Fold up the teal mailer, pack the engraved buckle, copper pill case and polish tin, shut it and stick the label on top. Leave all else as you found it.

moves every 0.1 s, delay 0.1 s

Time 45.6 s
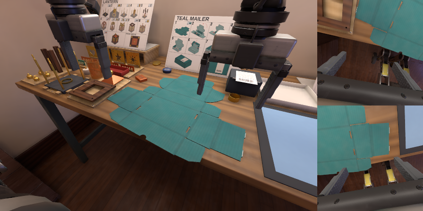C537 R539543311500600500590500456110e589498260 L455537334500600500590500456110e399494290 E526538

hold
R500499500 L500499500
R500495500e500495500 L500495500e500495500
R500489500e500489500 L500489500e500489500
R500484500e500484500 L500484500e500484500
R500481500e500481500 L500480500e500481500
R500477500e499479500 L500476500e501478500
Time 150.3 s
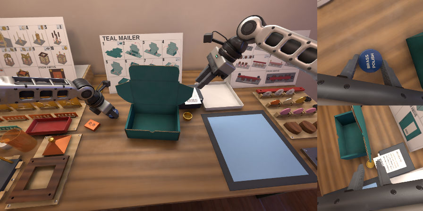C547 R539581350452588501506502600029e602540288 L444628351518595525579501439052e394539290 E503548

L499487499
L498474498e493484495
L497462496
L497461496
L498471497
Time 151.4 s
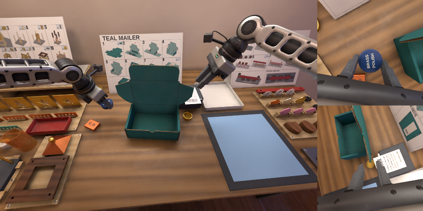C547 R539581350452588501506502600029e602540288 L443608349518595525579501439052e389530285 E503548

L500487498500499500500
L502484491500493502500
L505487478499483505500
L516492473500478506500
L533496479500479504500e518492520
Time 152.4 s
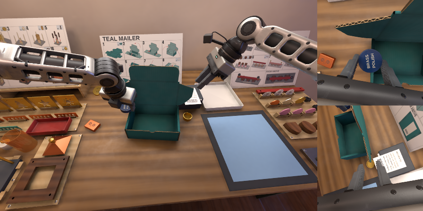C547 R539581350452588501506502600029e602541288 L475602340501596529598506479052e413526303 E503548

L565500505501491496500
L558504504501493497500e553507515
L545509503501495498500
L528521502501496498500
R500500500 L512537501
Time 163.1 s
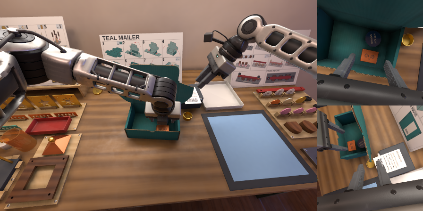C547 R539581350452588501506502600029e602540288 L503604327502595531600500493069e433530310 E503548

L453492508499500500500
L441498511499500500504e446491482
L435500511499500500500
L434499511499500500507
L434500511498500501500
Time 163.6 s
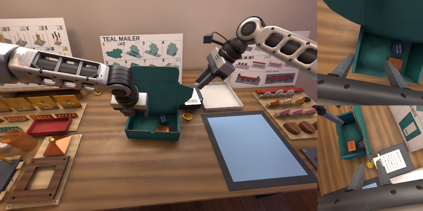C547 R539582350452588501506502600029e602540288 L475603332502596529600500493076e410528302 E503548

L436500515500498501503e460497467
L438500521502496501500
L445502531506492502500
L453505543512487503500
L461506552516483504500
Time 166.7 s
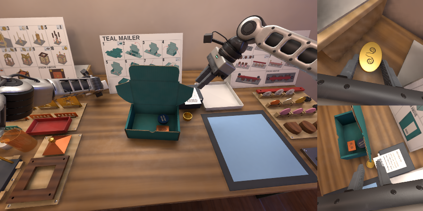C547 R539581350452588501506502600029e602540288 L411628395463569563586500551035e416552302 E503548

L500500499
L503500493
L507500487
L509500481
L511500477
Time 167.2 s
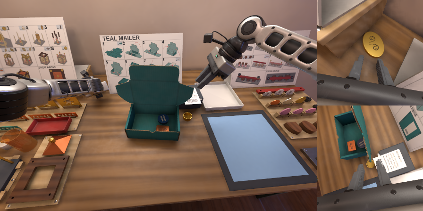C547 R539581350452588501506502600029e602540288 L413628392463569563586500551031e413551301 E503548

L512500475
L512500476
L510500480
L507500484
L504501491e498496500
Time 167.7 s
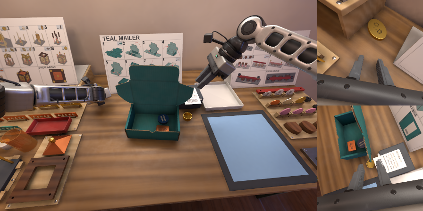C547 R539581350452588501506502600029e602540288 L419628379463569563586500551031e404548296 E503548

L501501498499500500537e501498501
L500500501493502497500e499494501
L499501500486504494500
L500501501481506491500
L499501502477506488500
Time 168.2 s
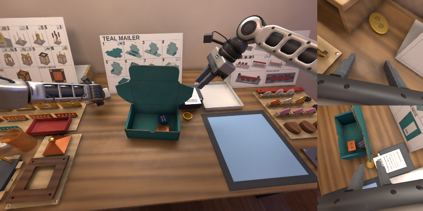C547 R539581350452588501506502600029e602540288 L420628377470579553588502547068e404544297 E503548

L500501502479506489500
L502501501483506491500
L502502500489504494500
L501501500496502497463
hold
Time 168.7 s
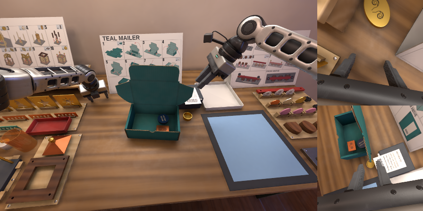C547 R539581350452588501506502600029e602540288 L420629378488595529592500538064e409545300 E503548

hold
hold
hold
L500493499
L500483498
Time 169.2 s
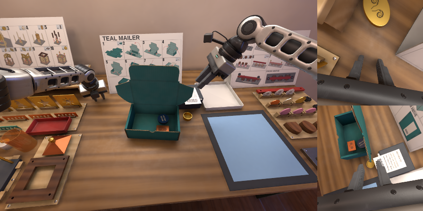C547 R539581350452588501506502600029e602540288 L420628378488595529593500538031e409545299 E503548

L501470497
L502460496e487475496
L502463496
L501474496
L501487498
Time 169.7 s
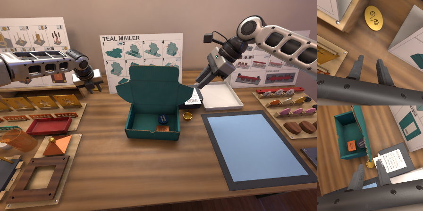C547 R539581350452588501506502600029e602540288 L420610376488595529593500538031e401535297 E503548

L500495500
hold
hold
L500501503503494497500
L499501506507486493500
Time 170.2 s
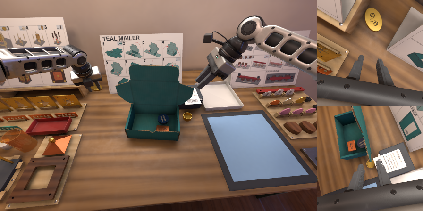C547 R539581350452588501506502600029e602540288 L420609376489595530591498541031e401534296 E503548

L499500508511480490500
L499500509514476488503
L498500510515474487500
L498500511515474486500
L498500511515473486500e495505495
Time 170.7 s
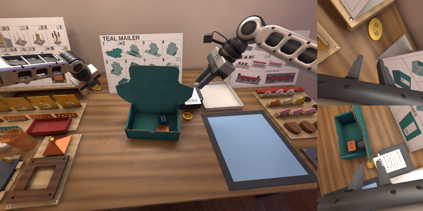C547 R539581350452588501506502600029e602540288 L420609381492588547565469569034e397536293 E503548

L499500511516473486500e498505498
L499500511516473486500
L498500510515474486503
L498500511515474486500
L498501512516474487500
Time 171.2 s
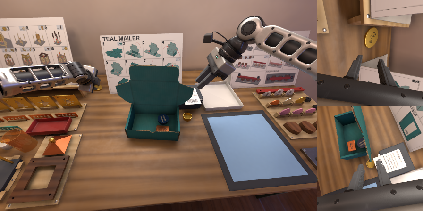C547 R539582350452588501506502600029e603540288 L419609387484573567508434574037e397543291 E503548

L494505517516476489500e512527503
L488510524516481491500e517535503
L483516528514489496500e522536503
L481519528511496501503e527534504
L485518521507500503500e525525504
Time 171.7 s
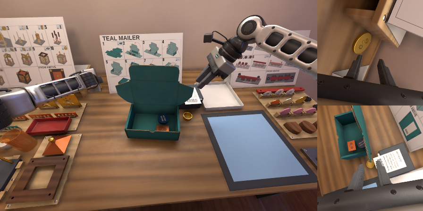C547 R539581350452588501506502600029e603540288 L412616401471556578480417552040e407560293 E503548

L492516513e521517504
L497512506e515511502
L499509500e507508499
L502505493501501500500e494508492
L505504485500503500500e484509485
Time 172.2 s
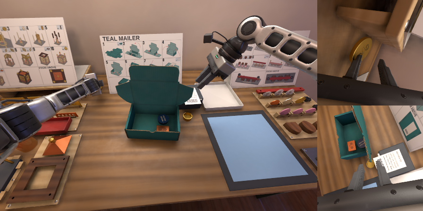C547 R539581350452588501506502600029e602540288 L410621403471553580482415550039e412566293 E503548

L505504482499503500500e483510482
L505504483499503500500e486509483
L503504489e491506489
hold
hold
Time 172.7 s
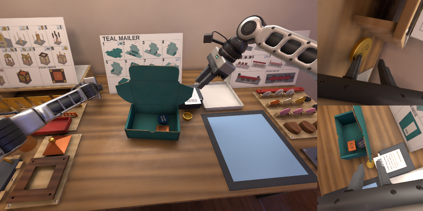C547 R539581350452588501506502600029e602540288 L412621397474553581484415550039e406570286 E503548

hold
L505504491499503500500
L509504483499507500500e487507482
L512504476499510500500e484511475
L515504472499511500500e483511472
L517504472499512500500e485509472
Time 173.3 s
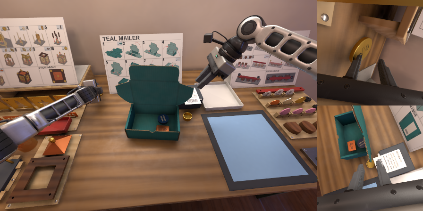C547 R539581350452588501506502600029e602540288 L416621390482553583489415551039e401572280 E503548

L516504473499512500500e487507474
L513504476499510500500
L511502481499508500500
L507494490499505500500
L503486497498504501500
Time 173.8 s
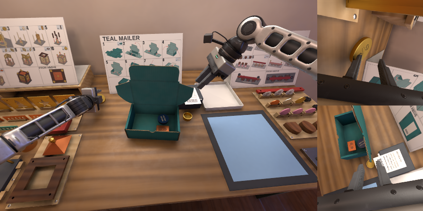C547 R539581350452588501506502600029e602540288 L423621376498553585499415553040e393574267 E503548

L501484501492507506500
L499490499485513513506
L499493498480518517500
L498496497476521520514
L498497497475523521500
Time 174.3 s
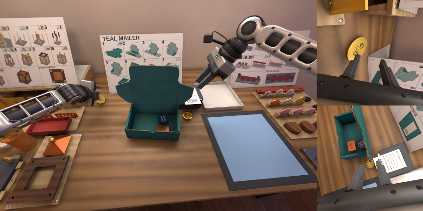C547 R539581350452588501506502600029e603540288 L423615376503569573524429566046e389562274 E503548

L500497497475523521510
L500497497475523521500
L499497497476522521509
L499497498480518517500
L499497499485513512505
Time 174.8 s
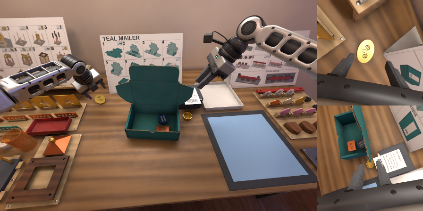C547 R539581350452588501506502600029e602540288 L422613374492594534573483566075e399553290 E503548

L499498499492507507500
hold
L500501500
hold
hold
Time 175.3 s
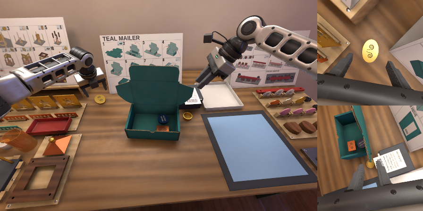C547 R539581350452588501506502600029e603540288 L422612374484596522582501558080e405551295 E503548

hold
L498511502500498500500
L496522505499496499495
L495529506498496498500
L495529506498496499495
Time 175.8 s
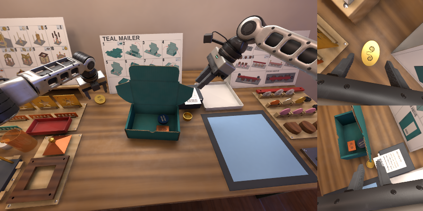C547 R539581350452588501506502600029e602540288 L421621376485597519579500562075e409554297 E503548

L495525505
L497518504500499500500
L498510502
hold
L500500500
